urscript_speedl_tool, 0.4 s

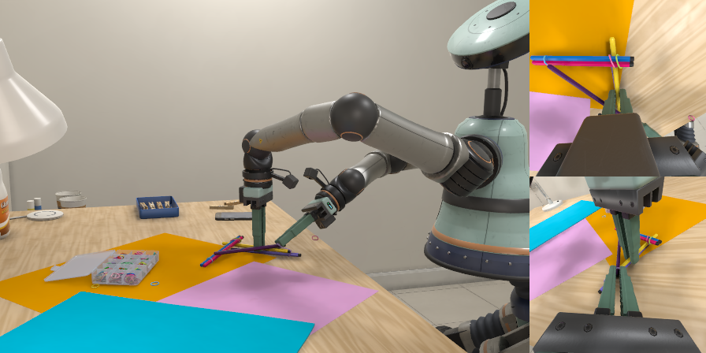R 41 384 1345, -73 50 -47, -36 30 88, 7. L -11 395 1350, 2 100 0, 38 -1 92, 7. Camera 417, 0 17 98, 100 0 0

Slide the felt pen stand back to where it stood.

speedl(in_tool([0.008, 0.009, 0.006, 0.07, -0.03, -0.05]), a=5) # right
rq_move(255) # right
speedl(in_tool([-0.001, -0.002, 0.000, 0.02, 0.03, 0.00]), a=5) # left
rq_move(255) # left
